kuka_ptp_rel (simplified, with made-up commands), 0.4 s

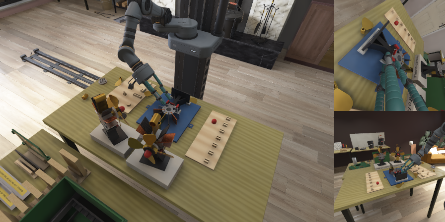R joints 60 -68 52 94 59 61 114, 563 150 58, 7 78 -63, 0 63 78, 36. Torso joints 711. Base. Camera 1177 529 745, -59 -35 -73, -52 85 1

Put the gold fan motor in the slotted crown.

PTP_REL {A1 -0.69, A2 1.40, A3 -2.06, A4 0.24, A5 -2.56, A6 0.76, A7 2.24}
GRIP(39.8)
